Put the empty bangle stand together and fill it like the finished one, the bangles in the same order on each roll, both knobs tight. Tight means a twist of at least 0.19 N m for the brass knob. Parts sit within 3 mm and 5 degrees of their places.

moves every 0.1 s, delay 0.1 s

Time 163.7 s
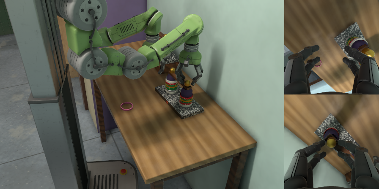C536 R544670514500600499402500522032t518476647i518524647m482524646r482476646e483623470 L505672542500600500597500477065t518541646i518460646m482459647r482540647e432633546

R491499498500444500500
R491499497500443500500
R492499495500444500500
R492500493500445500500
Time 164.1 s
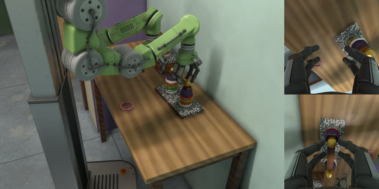C536 R540670513500600500420500441032t518476647i518524647m482524646r482476646e480621468 L505672542500600500597500477065t518541646i518460646m482459647r482540647e432633546

R494500492500444500500
R496500491500444501500
R498499491500444500500
R500499491500444500500
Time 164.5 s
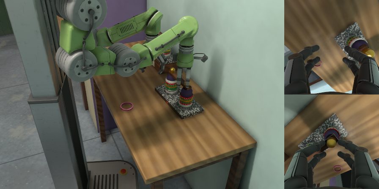C536 R539670509500600500492500400032t518476647i518524647m482524646r482476646e477618465 L505672542500600500597500477065t518541646i518460646m482459647r482540647e432633546

R501499491500444500500e498486496 Le500501500
R502500492500447500500e500494497
R502499495500465500500
R500499498500487500500
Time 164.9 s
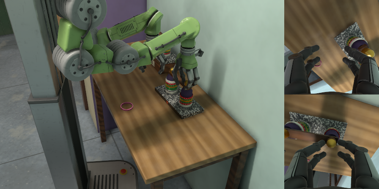C536 R540670506500600500565500424032t518476647i518524647m482524646r482476646e476614463 L505672542500600500597500477065t518541646i518460646m482459647r482540647e432633546

hold
hold
Rt500502500i500498500m500499500r500502500
R499499500500502500500t500508500i500492500m500493500r500507500
Rt500505500i500495500m500495500r500504500
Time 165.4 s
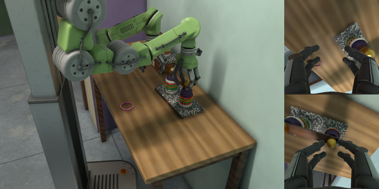C536 R540670506500600500569500428031t518477647i518524647m482524646r482477646e476614463 L505672542500600500597500477065t518541646i518460646m482459647r482540647e432633546

R499499500500502499500t500509497i500486495m500487496r500513496
R498499499500503499500t500520491i500471486m500472487r500528487
R498499500500504500500t500530483i500458474m500460476r500540475
R498499501500509500500t500532482i500457472m500468479r500533478
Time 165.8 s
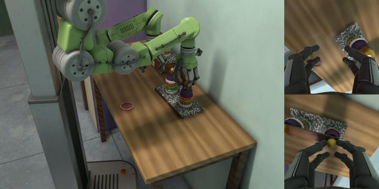C536 R540670506500600500566500425019t518483646i518518646m482509642r482491642e476615463 L505672542500600500597500477065t518541646i518460646m482459647r482540647e432633546

R497499501500516500500t500532482i500456471m500471481r500530480
R497498504500532500500
R496498506500547500500
R497499507500554499500
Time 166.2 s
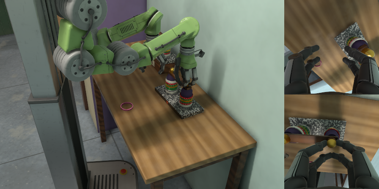C536 R539670507500600500543500410017t518484645i518517645m482505641r482496641e476616464 L505672542500600500597500477065t518541646i518460646m482459647r482540647e432633546

R499499508500555499500
R501498508501555500500t500531483i500457473m500472481r500528480
R502498507501555500500
R504499506500555500500
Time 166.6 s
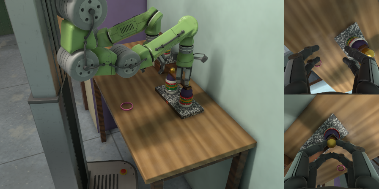C536 R539670511500600500463500407017t518484645i518517645m482505641r482496641e477620466 L505672542500600500597500477065t518541646i518460646m482459647r482540647e432633546

R505499505500555500500t501530483i500458473m500473482r500528481
R506499504500555499500
R507499502500555499500
R507498500500555500500
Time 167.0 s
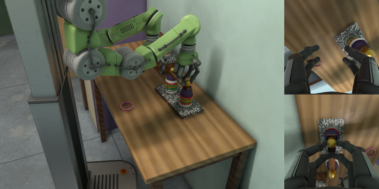C536 R542670513500600500406500466017t519484645i518517645m482505641r482496641e481623468 L505672542500600500597500477065t518541646i518460646m482459647r482540647e432633546

R507499498500555500500
R507499497500555500500
R506499495500555500500
R505498494500555500500
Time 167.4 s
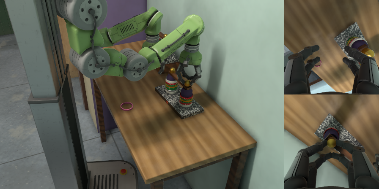C536 R545670513500600500412500547017t519484645i518517645m482505641r482496641e484626470 L505672542500600500597500477065t518541646i518460646m482459647r482540647e432633546

R503499493500555499500
R502499492500555499500
R500499491500555500500
R499499491500555501500
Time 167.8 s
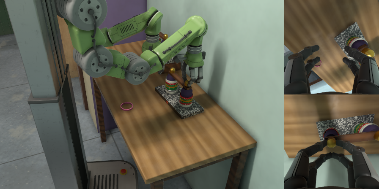C536 R547670510500600500476500597017t519484645i518517645m482505641r482496641e485629469 L505672542500600500597500477065t518541646i518460646m482459647r482540647e432633546

R497499492500555500500
R495499492500555500500
R494499493500555500500
R493499495500555500500
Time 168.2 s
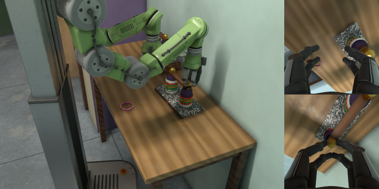C536 R547670506500600500556500583017t519484645i518517645m482505641r482496641e485633468 L505672542500600500597500477065t518541646i518460646m482459647r482540647e432633546

R492499496500555500500
R491499497500554500500
R491499499500551500500
R494499500500532500500
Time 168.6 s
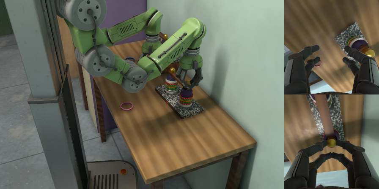C536 R543670505500600500599500514017t519484645i518517646m482505641r482496641e483636466 L505672542500600500597500477065t518541646i518460646m482459647r482540647e432633546

hold
hold
hold
Rt500516493i500476490m500485492r500515492
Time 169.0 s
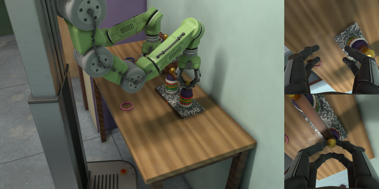C536 R542670505500600500599500486017t519484645i518517645m482505641r482496641e482636466 L505672542500600500597500477065t518541646i518460646m482459647r482540647e432633546

R500499499500498500500t500501500i500499500m500499500r500501500
R501499499500491500500t500499500i500501500m500501500r500499500
R502499499500482500500t500499500i500501500m500501500
R504500500500466500500t500499499i500501499m500501499r500499499
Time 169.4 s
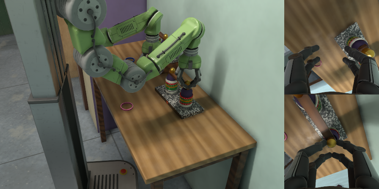C536 R543670505500600500600500495022t519481646i518519646m482507642r482494642e482635466 L505672542500600500597500477065t518541646i518460646m482459647r482540647e432633546

R507500501500452500500t500498500i500502500m500502500r500498500
R507499502500447500500t500495500i500504500m500509502r500489502
R506499504500445500500t500494501m500512504r500487504
R505499505500445500500t500497501m500512504r500487504
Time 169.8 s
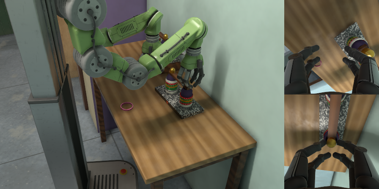C536 R546670506500600500578500562029t519478646i518522646m482512643r482488643e484633467 L505672542500600500597500477065t518541646i518460646m482459647r482540647e432633546

R503499507500445500500m500508503
R501499508500445500500m500505501r500495501
R500499508500445500500m500503501
R499499507500445500500
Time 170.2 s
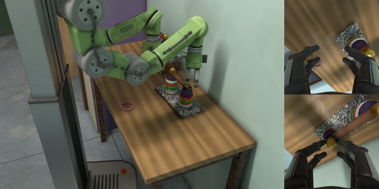C536 R547670509500600500506500600032t519476647i518524646m482522646r482478646e485629469 L505672542500600500597500477065t518541646i518460646m482459647r482540647e432633546

R497500507500445500500
R495500507500445500500
R493499506501445500500
R492499504501445500500
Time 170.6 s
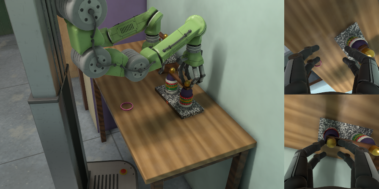C536 R546670512500600499430500571032t519476647i518524646m482524647r482477646e485626470 L505672542500600500597500477065t518541646i518460646m482459647r482540647e432633546

R492499502500445500500
R491499501500445500500
R491499500500445500500
R491500498500445500500
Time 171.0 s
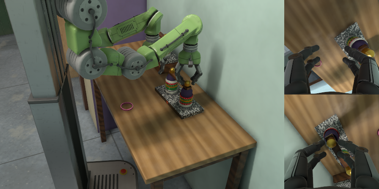C536 R543670513500600500400500495032t519476647i518524646m482524647r482477646e482623469 L505672542500600500597500477065t518541646i518460646m482459647r482540647e432633546

R491500496500445500500
R492499495500445500500
R493499494500445500500
R495499492500445500500
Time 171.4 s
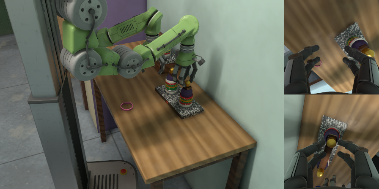C536 R539670512500600500438500422032t519476647i518524646m482524647r482477646e479621467 L505672542500600500597500477065t518541646i518460646m482459647r482540647e432633546

R496500491500445500500
R498500491500445500500
R500499491500445500500
R502499491500445500500
